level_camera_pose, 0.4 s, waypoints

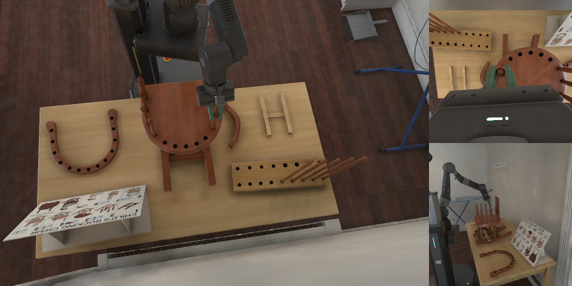R 71 933 399, 9 93 -37, -97 0 -24, 18. Base. Camera 1303, 7 95 31, 100 -7 0
R518733350509593463403500476018 B500500500

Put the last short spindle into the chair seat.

R518734350510593464403501476031
